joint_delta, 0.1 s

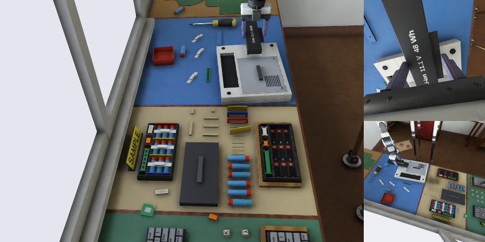R joints 72 85 -94 111 -96 88 -52, 688 -128 852, 1 0 -100, -100 -3 -1, 70. Torso joints 646. Base. Camera 813 1228 1679, 11 -71 -69, -99 -7 -8

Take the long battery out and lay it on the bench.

R582508494520504498443490
